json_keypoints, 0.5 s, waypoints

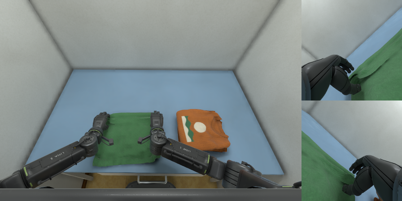R 461 -15 835, 44 1 -90, 90 1 44, 41, tips 12 13 104, 18 66 105, 3 66 105, -10 67 102, -23 68 91. L 455 237 834, 44 -1 -90, -90 1 -44, 41, tips 13 -13 105, 17 -66 106, 3 -66 105, -11 -67 102, -24 -69 92. Base. Head 0 54. Camera 125 1 1499, 58 0 -81, 0 -100 0
{"right": {"points": [408.5, -15.4, 942.7, 434.0, -15.0, 821.6, 488.4, -14.5, 848.2], "thumb": [12.4, 12.8, 104.3], "index": [17.9, 65.5, 105.3], "middle": [3.4, 66.3, 105.4], "ring": [-10.4, 66.7, 102.0], "little": [-23.4, 67.9, 91.4]}, "left": {"points": [402.3, 237.6, 942.0, 427.5, 237.0, 820.8, 482.1, 236.5, 847.4], "thumb": [12.5, -12.9, 104.5], "index": [17.2, -66.2, 105.6], "middle": [3.3, -66.3, 105.3], "ring": [-10.8, -66.8, 101.9], "little": [-23.6, -68.5, 91.7]}, "base": [0.0, 0.0, 0.000], "head": [0.000, 0.951]}

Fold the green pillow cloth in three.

{"right": {"points": [433.2, -10.1, 968.6, 435.8, -10.4, 844.8, 494.7, -7.1, 861.1], "thumb": [12.6, 12.1, 104.3], "index": [17.9, 65.7, 105.3], "middle": [3.4, 66.4, 105.3], "ring": [-10.3, 66.9, 102.0], "little": [-23.4, 68.1, 91.4]}, "left": {"points": [428.8, 232.9, 967.8, 431.3, 232.6, 843.9, 490.2, 228.8, 860.3], "thumb": [12.6, -12.6, 104.5], "index": [17.2, -66.4, 105.6], "middle": [3.3, -66.6, 105.2], "ring": [-10.8, -67.0, 101.9], "little": [-23.6, -68.8, 91.7]}, "base": [0.1, -0.1, 0.000]}
